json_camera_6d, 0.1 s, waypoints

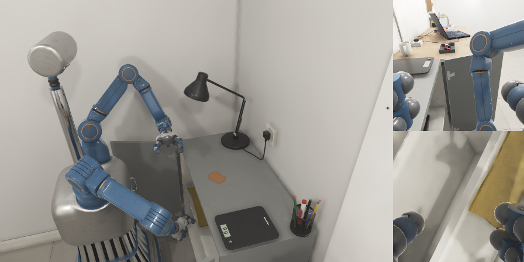R -52 523 1544, 50 29 82, 43 -90 5, 65, tips 0 -44 116, 15 43 117, -15 43 117. L -129 84 1360, 21 58 -79, -98 14 -16, 82, tips 0 53 116, 15 -51 117, -15 -51 117. Camera 1760, -4 -85 -53
{"right": {"position": [-0.052, 0.523, 1.544], "rotation": [-0.752, -0.327, 0.572, 0.431, -0.901, 0.051], "gripper": 0.065, "thumb": [0.000, -0.044, 0.116], "index": [0.015, 0.043, 0.117], "middle": [-0.015, 0.043, 0.117]}, "left": {"position": [-0.129, 0.084, 1.360], "rotation": [-0.020, -0.802, -0.598, -0.977, 0.143, -0.160], "gripper": 0.082, "thumb": [0.000, 0.053, 0.116], "index": [0.015, -0.051, 0.117], "middle": [-0.015, -0.051, 0.117]}}

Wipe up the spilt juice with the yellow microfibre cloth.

{"right": {"position": [-0.039, 0.524, 1.555], "rotation": [-0.752, -0.327, 0.572, 0.431, -0.901, 0.051], "gripper": 0.064, "thumb": [0.000, -0.044, 0.116], "index": [0.015, 0.043, 0.118], "middle": [-0.015, 0.043, 0.118]}, "left": {"position": [-0.129, 0.085, 1.360], "rotation": [-0.020, -0.801, -0.598, -0.977, 0.143, -0.159], "gripper": 0.082, "thumb": [0.000, 0.053, 0.116], "index": [0.015, -0.051, 0.117], "middle": [-0.015, -0.051, 0.117]}}
